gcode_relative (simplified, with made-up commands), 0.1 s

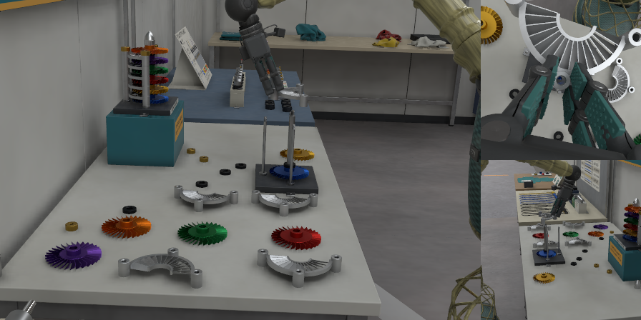R 664 -305 274, -40 -4 -91, -6 100 -1, 18. Base. Camera 637 1351 579, 6 -95 -30, -100 -8 3

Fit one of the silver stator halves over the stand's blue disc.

G91 G1 X-0.2 Y0.7 Z-9.2 A0.0 B0.0 C0.0 S0.0
